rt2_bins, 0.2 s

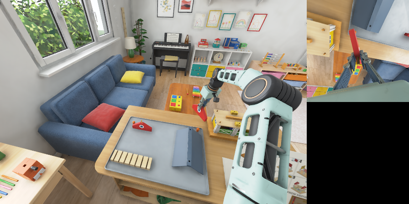R 716 -33 235, 17 11 -98, -51 86 1, 17. Base. Camera 3 154 810, 75 17 -63, 22 -98 0

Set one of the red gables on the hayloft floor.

0 134 97 136 128 128 100 239 128 128 128
